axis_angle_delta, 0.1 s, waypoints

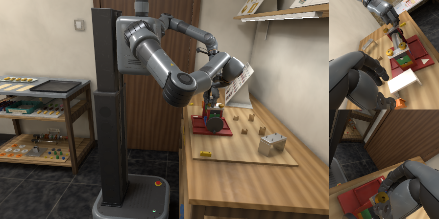R 404 -63 929, 0 2 -100, -50 87 1, 18, tips 18 28 123, 25 64 125, 6 62 124, -14 43 56. L 447 269 985, 0 0 -100, -28 96 0, 35, tips 17 -21 123, 26 -72 124, 6 -72 124, -13 -40 67. Base. Camera 238 -1076 1283, -5 93 -37, 100 8 4

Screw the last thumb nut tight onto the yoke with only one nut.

right position: 0.0 -0.1 -0.2; rotation: 0.05 0.01 -1.00 7.7; gripper: 0.4; thumb: 0.4 2.9 -1.1; index: -0.1 -1.6 -0.5; middle: 0.0 -1.4 -0.6; ring: 0.0 -0.1 0.0
left position: 0.0 -0.1 0.0; rotation: 0.14 -0.05 -0.99 0.5; gripper: 3.5; thumb: 0.0 0.0 0.0; index: 0.0 0.1 0.0; middle: 0.0 0.1 0.0; ring: 0.0 0.0 0.0
base: 0.0 0.0 0.0
